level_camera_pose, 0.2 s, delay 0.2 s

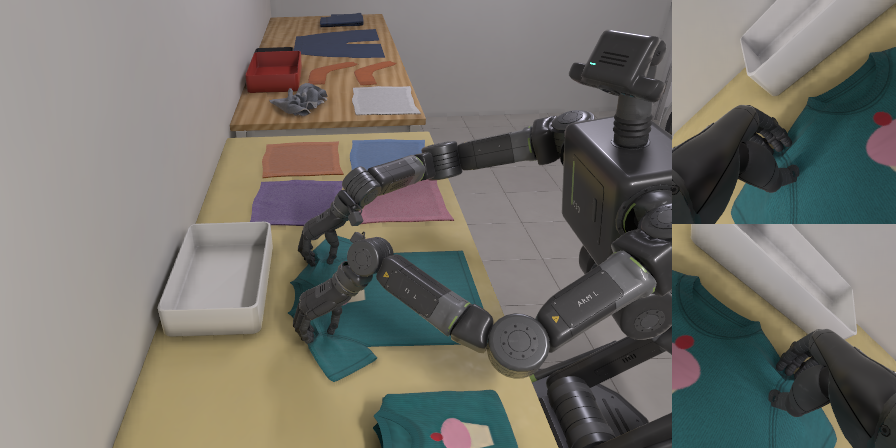R -62 806 1120, 0 100 0, -100 0 -2, 27, tips 15 23 125, 21 65 126, 4 66 125, -12 66 122, -28 71 110. L -57 806 872, 0 100 0, 100 0 2, 27, tips 15 -24 125, 21 -65 126, 4 -66 125, -12 -66 122, -27 -70 109. Base. Camera 823, -1 53 85, 100 3 0
R484702530500600500400500498027t500500500i500500500m500500500r500500500l500500500 L486702468500600500600500502027t500500500i500500500m500500500r500500500l500500500 B500500500

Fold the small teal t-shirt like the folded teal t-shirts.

R484703530500600500400500498011t500508500i500491500m500492500r500492500l500491500 L486703468500600500600500502010t500491499i500511499m500508500r500508500l500508500
